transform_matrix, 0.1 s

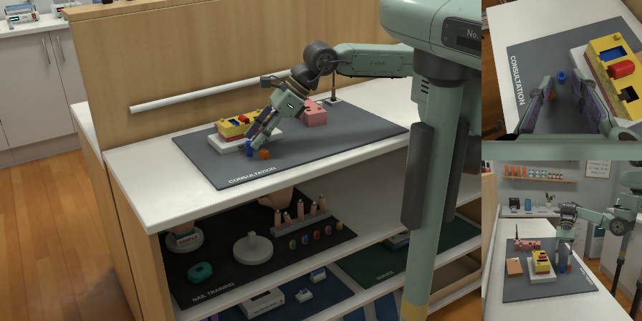R 592 267 55, 11 65 -75, 99 -17 0, 35. Base. Camera -405 555 525, 87 -21 -45, -28 -96 -8
matrix: 0.128 0.985 0.114 0.592 0.737 -0.172 0.653 0.267 0.663 0.000 -0.748 0.055; gripper: 0.035
base: 0.000 0.000 0.000

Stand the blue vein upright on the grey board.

matrix: 0.129 0.985 0.115 0.593 0.737 -0.173 0.654 0.273 0.664 0.000 -0.748 0.047; gripper: 0.029
